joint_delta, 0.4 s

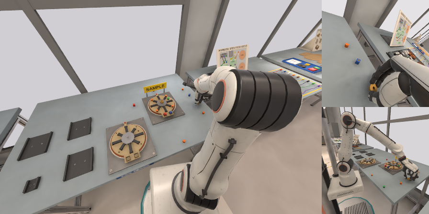R joints 20 7 118 -44 28 46, 584 -232 32, 0 0 -100, 72 -70 0, 18, tips 21 47 176, 33 86 178, 9 87 178, -14 58 81, -31 59 73. Torso joints 424. Base. Head -8 47. Camera 21 144 631, 68 -9 -73, -14 -99 0

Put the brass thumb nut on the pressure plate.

R497431523769478110485t504533488i497484494m499484493r500503498l500501499 B500500500 E501500
